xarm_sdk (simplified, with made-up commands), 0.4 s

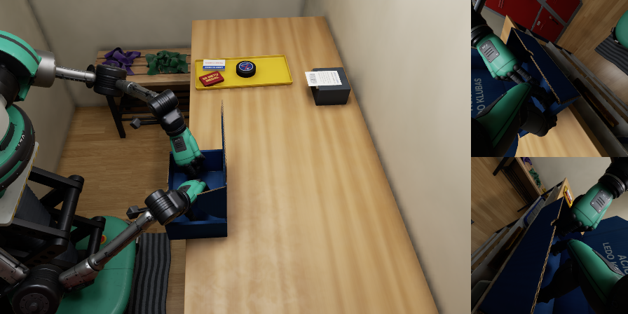R 565 -100 877, 39 0 -92, 8 100 3, 92, tips 15 -7 124, 24 100 125, 6 100 126, -10 40 66, -21 39 59. L 547 50 897, 35 35 -87, -10 94 33, 18, tips 16 -34 122, 22 -68 124, 6 -67 122, -10 -40 62, -21 -39 56. Base. Camera 634 -651 1775, 3 63 -78, 100 -5 0
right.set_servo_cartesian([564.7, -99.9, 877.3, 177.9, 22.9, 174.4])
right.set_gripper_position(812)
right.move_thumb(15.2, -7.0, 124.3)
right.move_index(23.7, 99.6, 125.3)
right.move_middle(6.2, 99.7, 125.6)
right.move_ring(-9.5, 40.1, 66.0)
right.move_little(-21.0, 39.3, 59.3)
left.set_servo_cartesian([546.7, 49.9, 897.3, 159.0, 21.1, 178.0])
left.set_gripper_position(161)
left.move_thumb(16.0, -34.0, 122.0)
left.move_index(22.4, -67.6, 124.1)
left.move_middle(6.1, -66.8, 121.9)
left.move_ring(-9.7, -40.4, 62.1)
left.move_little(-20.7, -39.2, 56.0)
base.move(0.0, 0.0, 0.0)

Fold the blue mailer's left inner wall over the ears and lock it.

right.set_servo_cartesian([564.5, -101.0, 860.8, 180.3, 22.0, 175.5])
right.set_gripper_position(675)
right.move_thumb(17.2, -4.0, 125.3)
right.move_index(29.7, 94.5, 126.3)
right.move_middle(6.1, 100.0, 125.6)
right.move_ring(-9.6, 40.2, 66.1)
right.move_little(-21.6, 39.5, 59.4)
left.set_servo_cartesian([547.7, 45.8, 895.3, 159.9, 21.0, 178.2])
left.set_gripper_position(0)
left.move_thumb(20.0, -71.3, 104.0)
left.move_index(21.7, -51.6, 119.2)
left.move_middle(5.1, -53.6, 118.5)
left.move_ring(-9.6, -40.8, 57.9)
left.move_little(-20.8, -39.8, 52.7)
base.move(0.0, -0.1, 0.0)
